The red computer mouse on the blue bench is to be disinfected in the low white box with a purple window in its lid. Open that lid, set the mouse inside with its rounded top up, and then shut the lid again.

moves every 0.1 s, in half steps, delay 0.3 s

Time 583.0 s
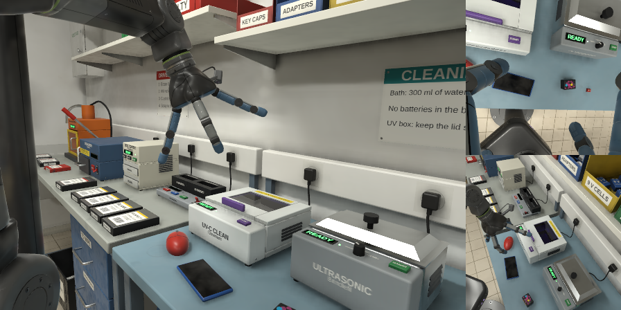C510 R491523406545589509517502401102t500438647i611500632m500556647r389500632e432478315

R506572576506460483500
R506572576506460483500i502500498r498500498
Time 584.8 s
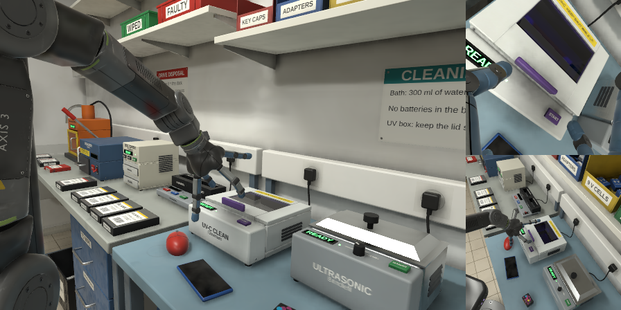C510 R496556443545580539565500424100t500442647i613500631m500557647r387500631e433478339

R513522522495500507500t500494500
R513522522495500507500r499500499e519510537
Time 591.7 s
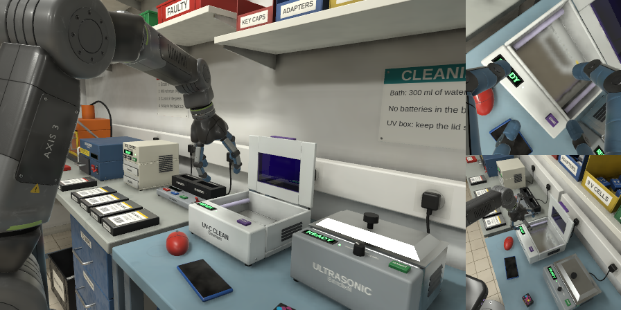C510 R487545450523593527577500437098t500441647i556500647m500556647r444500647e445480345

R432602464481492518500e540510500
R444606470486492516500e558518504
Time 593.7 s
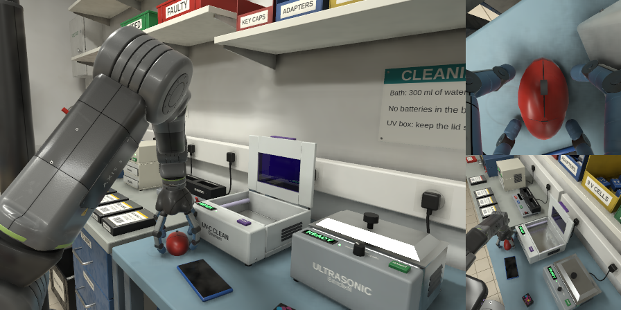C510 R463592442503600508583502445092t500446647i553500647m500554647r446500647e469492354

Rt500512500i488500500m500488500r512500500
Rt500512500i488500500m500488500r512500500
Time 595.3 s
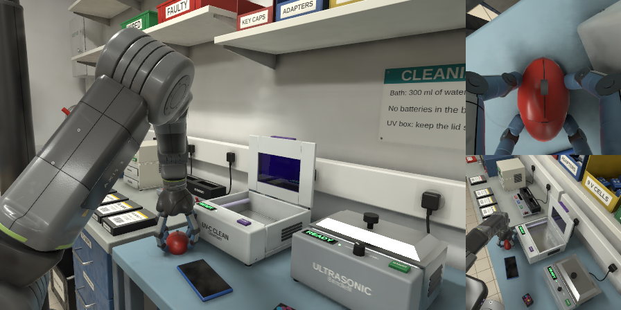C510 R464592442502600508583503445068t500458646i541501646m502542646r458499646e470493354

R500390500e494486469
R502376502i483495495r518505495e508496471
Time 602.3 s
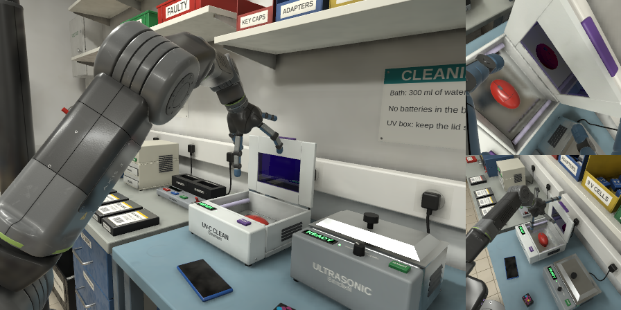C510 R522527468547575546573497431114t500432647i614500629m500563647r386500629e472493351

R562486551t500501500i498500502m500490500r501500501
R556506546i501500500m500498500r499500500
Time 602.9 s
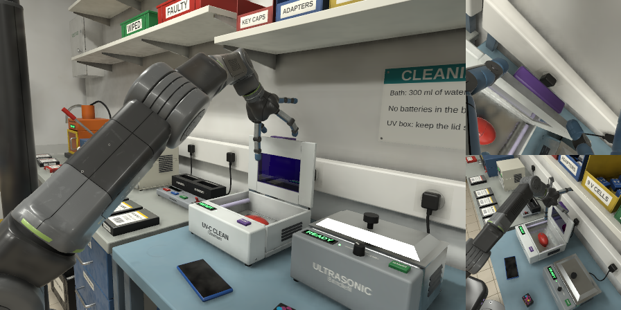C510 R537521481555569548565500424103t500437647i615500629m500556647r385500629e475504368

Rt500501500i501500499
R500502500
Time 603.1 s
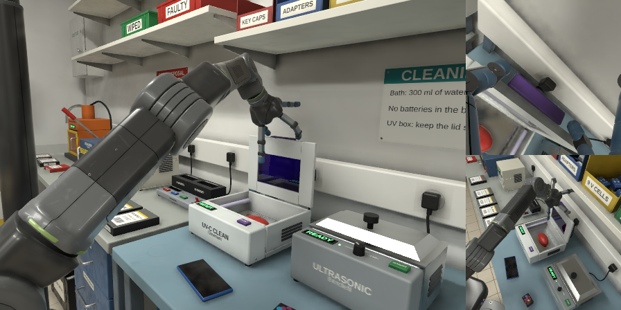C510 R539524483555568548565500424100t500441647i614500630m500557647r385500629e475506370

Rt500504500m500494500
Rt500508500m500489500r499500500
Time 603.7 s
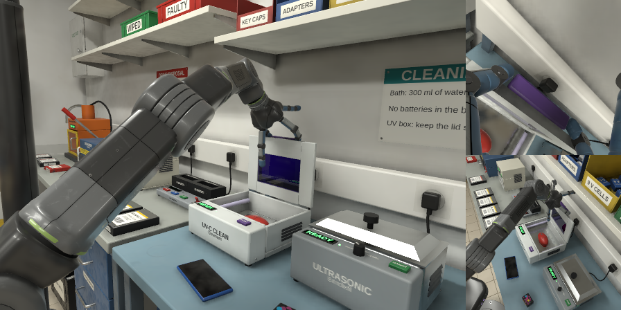C510 R539525483555568548565500424087t500447647i613500631m500550647r384500628e476506369

Rt500515497i496500503m499475494r506500505
Rt500519497i494500505m499471493r508500506
Ri494500504r507500506
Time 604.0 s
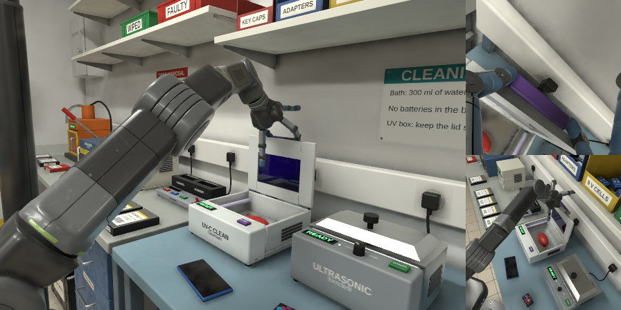C510 R539525483555568548566500424087t500448647i613500631m500551647r385500629e476506369

Rt500520496i496500503m500472493r506500505
Ri497500502r507500505
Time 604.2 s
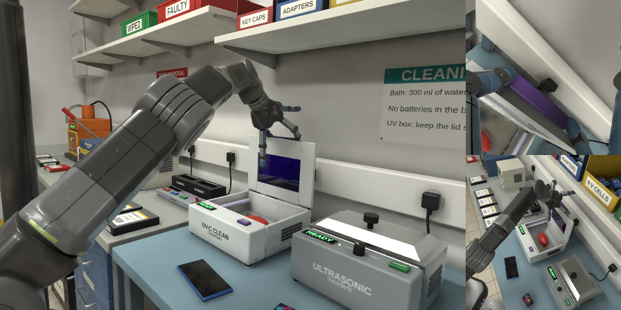C510 R539525483555568548565500424085t500448646i608500635m500549646r389500632e476506369

Ri499500501
hold
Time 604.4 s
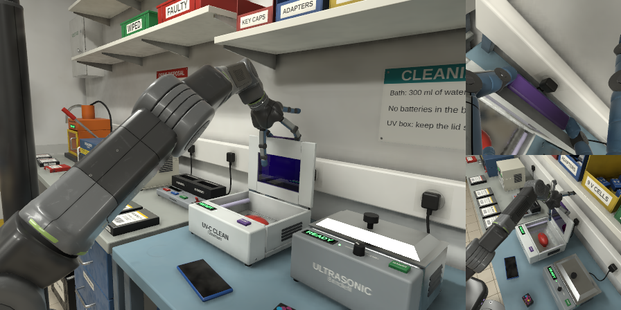C510 R539525483555568548566500424084t500449646i604500638m500549646r392500635e476506369

Rr505500503
R495498495r506500503
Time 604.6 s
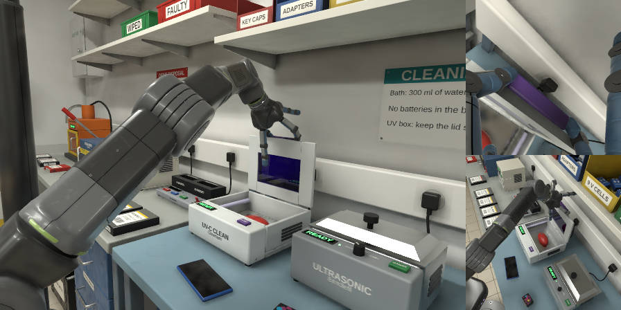C510 R539525483555568548566500424084t500449646i601500640m500549646r397500638e476506369

R484498486
R466498471r504500502
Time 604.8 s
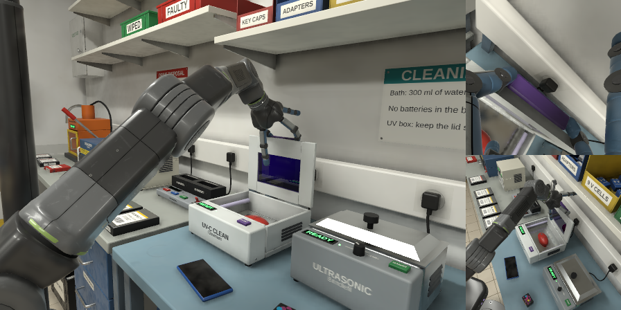C510 R539525483555568548566500424084t500449646i601500640m500549646r400500640e476506369

R442500452r505500502
R422510435495502503500
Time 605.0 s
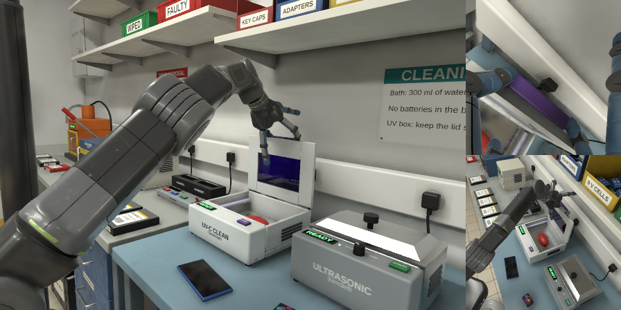C510 R538525482555568548565500424084t500449646i601500640m501549646r404500642e476505368

R413522427493500509500
R414534425488500512500r503500501
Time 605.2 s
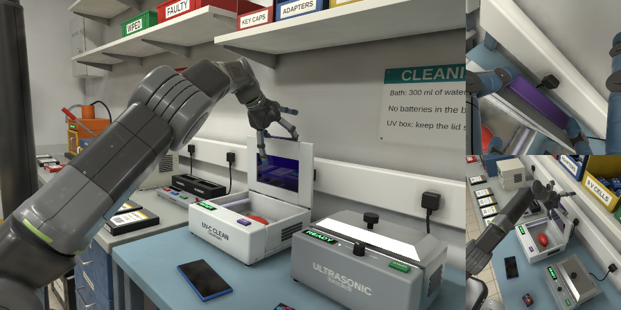C510 R534525479555568548565500424084t500449646i601500640m501549646r406500643e475500362

R417546430488500514500
R420558434486500514500
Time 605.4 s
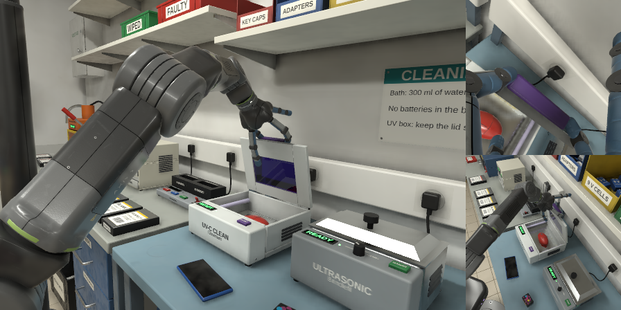C510 R527527472555570547565500424084t500449646i601500640m501549646r409500644e472494355

R428570439486500516500
R433580444486500516500e466476467
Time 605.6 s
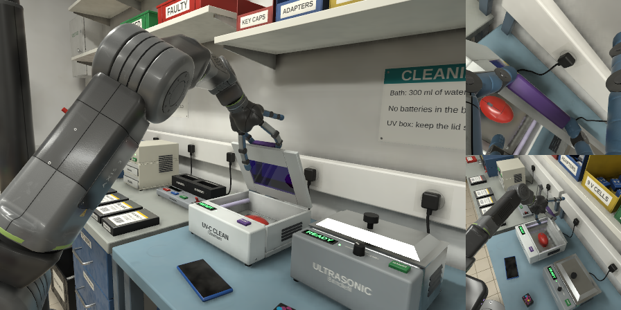C510 R519530466552573544565500424084t500449646i601500640m501549646r410500645e468490349

R440590451488500516500
R449594459488500514500
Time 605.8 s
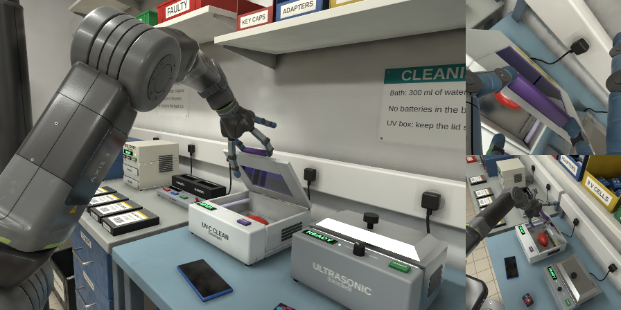C510 R513536460549577542565500424084t500449646i601500640m501549646r411500645e465487345

R462590468488500512500
R473580476490500511500
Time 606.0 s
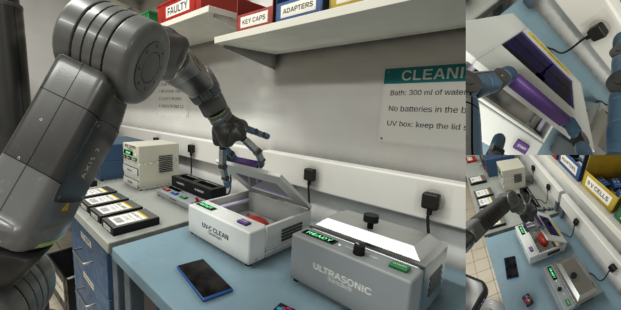C510 R507544456545580538565500424084t500449646i601500640m501549646r411500645e462485342

R482568485
R487554490m498472493
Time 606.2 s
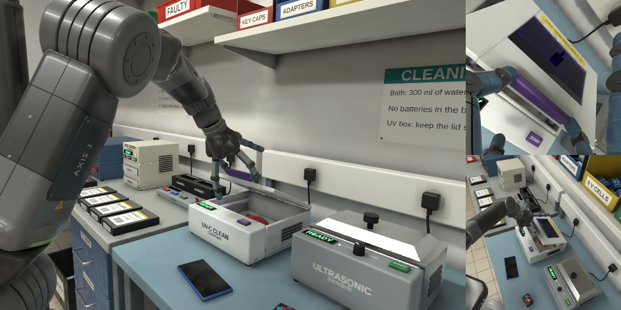C510 R504552452542583536565500424084t500449646i601500640m501549646r411500645e461485341

R491542493
R495532495
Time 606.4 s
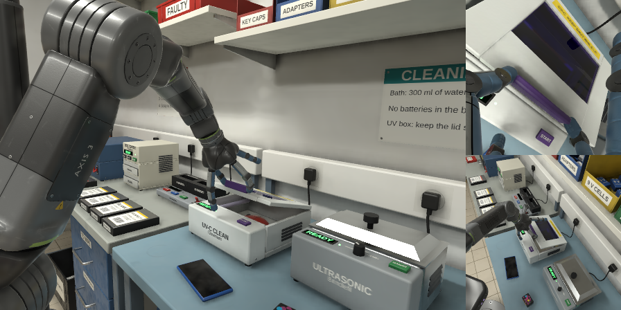C510 R502558451540585534565500424084t500449646i601500640m501549646r411500645e462485341

R496522497
R498516498500500502500
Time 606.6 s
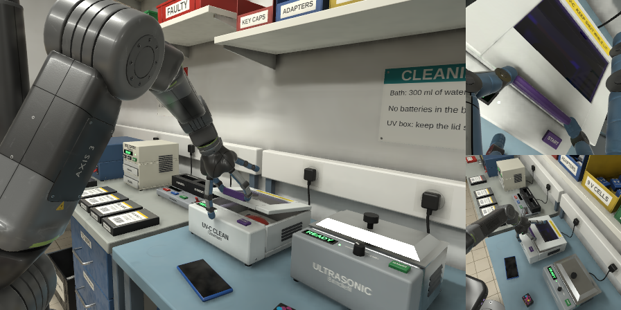C510 R501562450540585534565500424084t500449646i601500640m501549646r411500645e462485342

R498510500
R498508500
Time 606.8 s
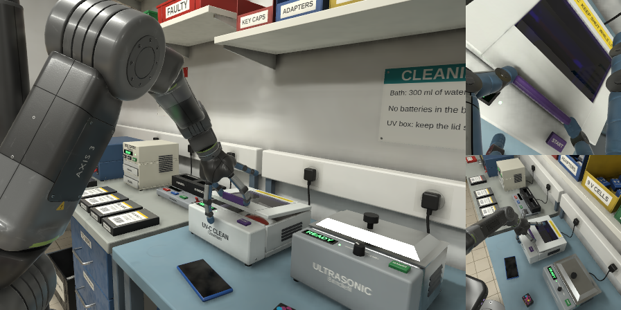C510 R501565450540585534565499424084t500449646i601500640m501549646r411500645e463485342

R498506500
R498506500
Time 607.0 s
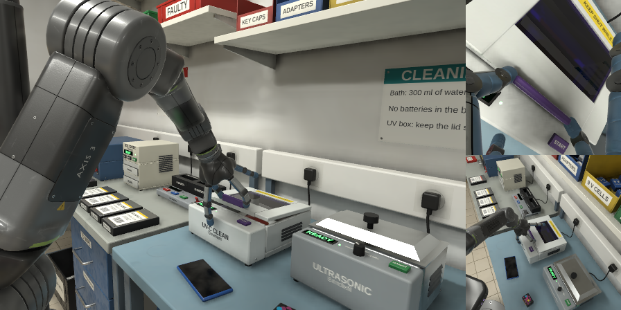C510 R501566450540585534565500424084t500449646i601500640m501549646r411500645e463486342

R498506500
R498506500
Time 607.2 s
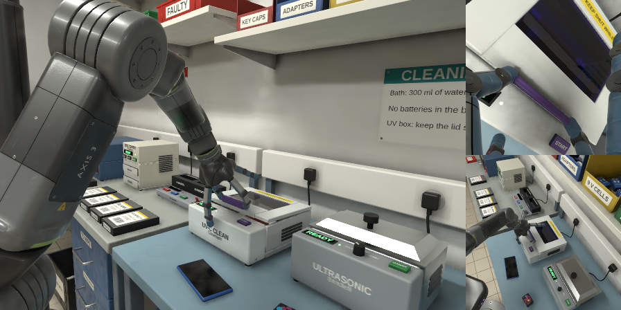C510 R500566450540585534565500424084t500449646i601500640m501549646r411500645e463486342

R498506500
R498506500
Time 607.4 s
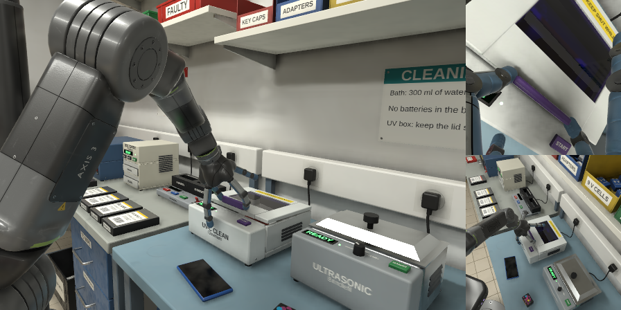C510 R500567450540585534565500424084t500449646i601500640m501549646r411500645e463486342

hold
hold
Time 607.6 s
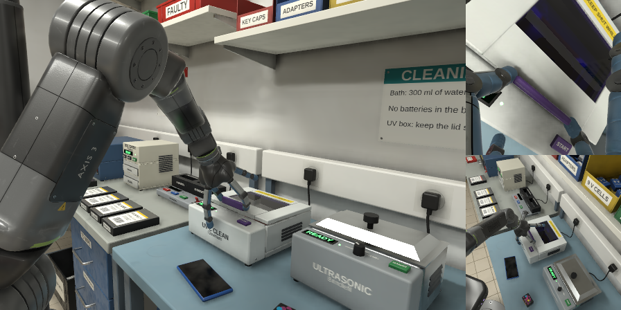C510 R500567450540585534565500424084t500449646i601500640m501549646r411500645e463486342

hold
hold
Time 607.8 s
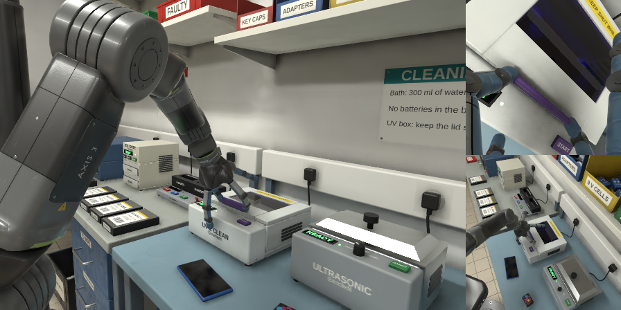C510 R500568450540585534565500424084t500449646i601500640m501549646r411500645e463486342

Rm497472493e523510495
Re540518491
Re552526487
Re554530487
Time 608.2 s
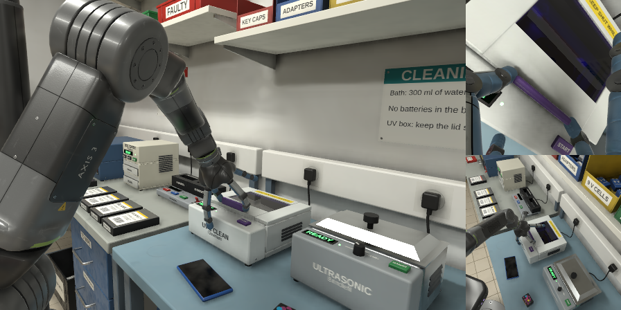C510 R500568450540585534565500424084t500449646i601500640m501549646r411500645e464486342

Re556534490
Re558538490
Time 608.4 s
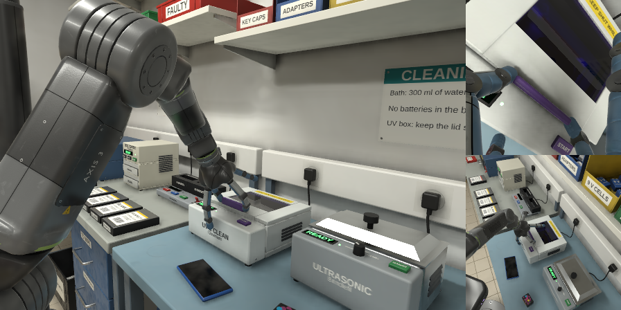C510 R500568450540585534565500424084t500449646i601500640m501549646r411500645e468488341

Re558542492
Re560546492
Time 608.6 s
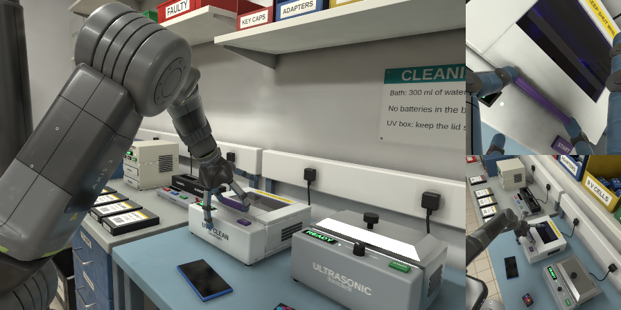C510 R500568450540585534565500424084t500449646i601500640m501549646r411500645e473491340

R500500500t500513498m497481496e553544495
Rt500503500m499495500e535530497
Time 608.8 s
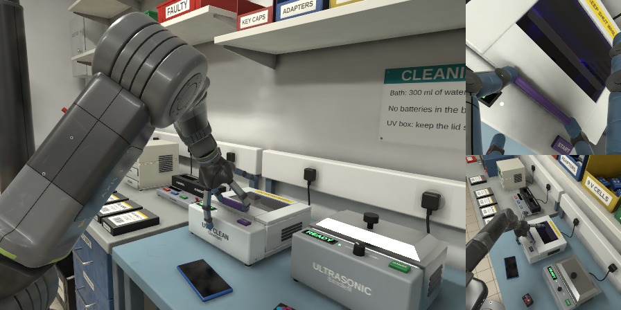C510 R500568450540585534565500424084t500449646i601500640m501549646r411500645e478494339

R500498500t500499500m500501500
Rt500498500m500501500
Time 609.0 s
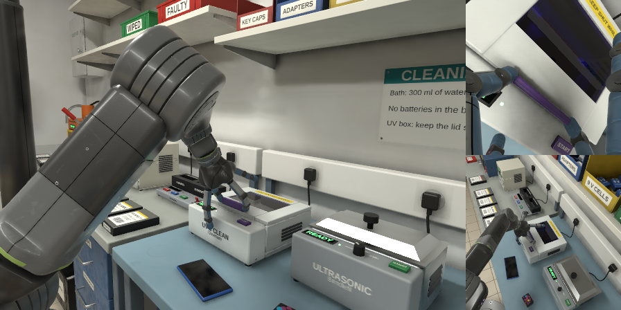C510 R500568450540585534565500424084t500449646i601500640m501549646r411500645e483498339

R498492498t500498500m500501500
R493476493t500498500m500502500
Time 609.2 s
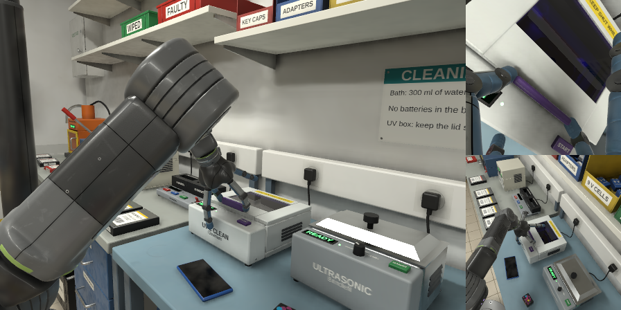C510 R500568450540585534565500424087t500448646i601500640m501551647r411500645e484499339

R486456488t500494500i504500497m500507500r492500496
R478438481503500496500t500489500i507500495m499513500r484500491
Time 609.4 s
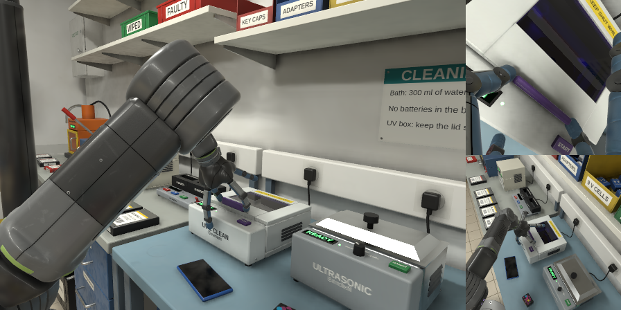C510 R500567450539586534565500424089t500447646i601500640m501552647r411500645e484499339

R471426474507500491500t500486500i510500492m499515500
R460416466515500482500t500491500i507500494r483500489
